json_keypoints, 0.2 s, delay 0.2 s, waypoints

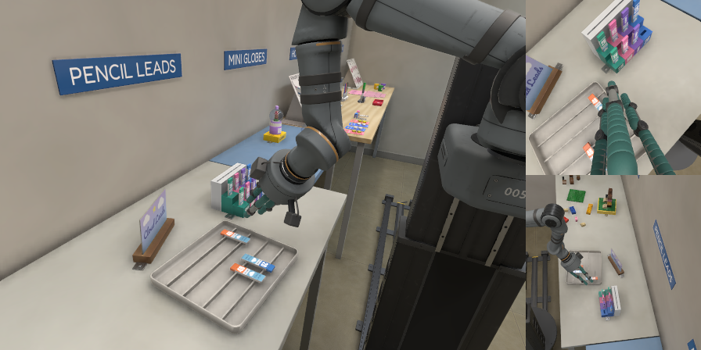R 57 -465 902, -31 -56 -77, -95 15 27, 30. Base. Camera 639 -190 1293, -83 -36 -43, -43 90 5
{"arm": {"points": [94.1, -397.3, 993.5, 80.4, -468.6, 894.8, 33.0, -460.9, 908.4]}, "base": [0.0, 0.0, 0.000]}

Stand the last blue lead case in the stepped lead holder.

{"arm": {"points": [133.0, -376.8, 990.8, 117.7, -449.3, 893.2, 77.7, -419.5, 890.0]}, "base": [-0.4, 0.0, 0.000]}
